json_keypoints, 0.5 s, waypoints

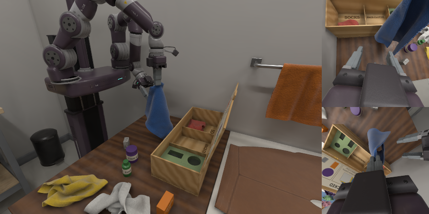R 441 23 342, 1 0 -100, -83 56 0, 4. L 353 118 226, 69 -17 -70, -24 -97 0, 72. Base. Camera 813 -585 532, -46 79 -41, 87 50 -1
{"right": {"points": [440.2, 23.4, 461.8, 451.0, 16.5, 341.8, 430.8, 30.2, 341.7]}, "left": {"points": [270.1, 138.1, 310.2, 341.9, 73.1, 225.8, 364.1, 162.3, 226.0]}, "base": [0.0, 0.0, 0.000]}

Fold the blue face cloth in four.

{"right": {"points": [440.3, 23.1, 461.9, 449.1, 17.5, 341.9, 432.6, 28.8, 341.8]}, "left": {"points": [289.6, 117.7, 284.8, 361.3, 48.3, 204.5, 387.7, 133.4, 204.0]}, "base": [0.0, 0.1, 0.000]}
